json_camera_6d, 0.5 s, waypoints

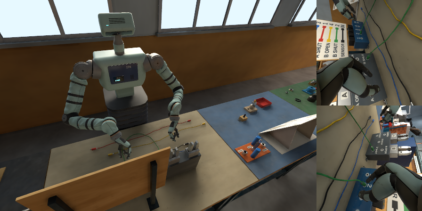R -194 292 822, -10 99 8, 99 10 -6, 14, tips 13 20 105, 13 58 105, 6 37 62. L 118 213 939, 44 86 26, 62 -50 61, 15, tips 13 -21 104, 13 -58 105, 6 -37 62. Base. Camera 863, 3 -77 -64
{"right": {"position": [-0.194, 0.292, 0.822], "rotation": [0.063, -0.074, 0.995, 0.993, 0.101, -0.055], "gripper": 0.014, "thumb": [0.013, 0.020, 0.105], "index": [0.013, 0.058, 0.105], "middle": [0.006, 0.037, 0.062]}, "left": {"position": [0.118, 0.213, 0.939], "rotation": [-0.649, 0.111, 0.753, 0.618, -0.500, 0.606], "gripper": 0.015, "thumb": [0.013, -0.021, 0.104], "index": [0.013, -0.058, 0.105], "middle": [0.006, -0.037, 0.062]}, "base": [0.000, 0.000, 0.000]}

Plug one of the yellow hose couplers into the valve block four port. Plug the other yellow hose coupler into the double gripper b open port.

{"right": {"position": [-0.261, 0.269, 0.863], "rotation": [0.426, 0.092, 0.900, 0.803, 0.419, -0.423], "gripper": 0.015, "thumb": [0.013, 0.020, 0.105], "index": [0.013, 0.058, 0.105], "middle": [0.006, 0.037, 0.062]}, "left": {"position": [0.258, 0.146, 1.040], "rotation": [-0.774, 0.423, 0.471, 0.095, -0.659, 0.747], "gripper": 0.014, "thumb": [0.013, -0.021, 0.104], "index": [0.013, -0.058, 0.105], "middle": [0.006, -0.037, 0.062]}, "base": [0.000, 0.000, 0.000]}
